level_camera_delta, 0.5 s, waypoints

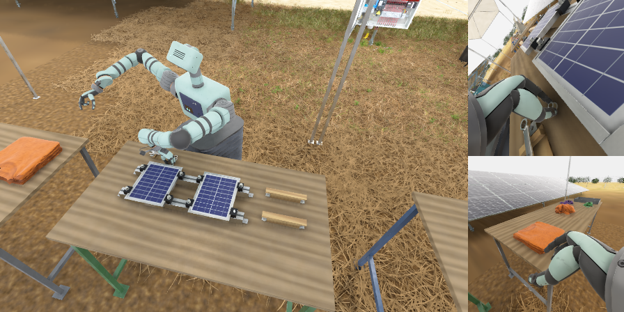R -838 776 1177, 4 71 -70, -100 1 -6, 35, tips 13 7 105, 13 71 105, 5 36 62. L -329 953 897, 4 100 -1, -96 5 29, 2, tips 13 -27 104, 14 -48 106, 6 -37 59. Base. Camera 966, 2 70 72, 100 -3 0

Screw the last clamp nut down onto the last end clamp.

R500500500500500500501i500500500m500500500 L500481500500500500498t501488496i502512496m500500496 B500500500
